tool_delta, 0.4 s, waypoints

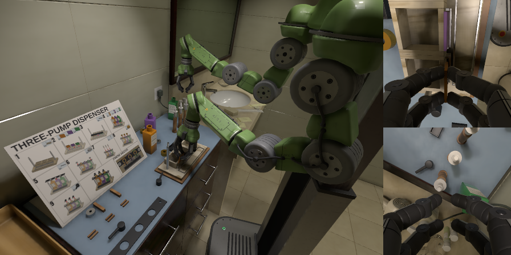R -8 412 1093, 0 100 0, -100 0 -3, 10, tips 18 -13 147, 18 12 146, -18 12 146, -18 -13 146. L 5 556 667, -16 98 -7, 87 11 -49, 0, tips 18 5 146, 18 -9 146, -18 -8 146, -18 6 146. Base. Camera 650, 4 52 85, 100 -8 0

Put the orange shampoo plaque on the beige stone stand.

R501500500499500500500i500500500m500500500r500500500 L503500511499500501500t500483490i500525486m500522487r500478488 B500500500
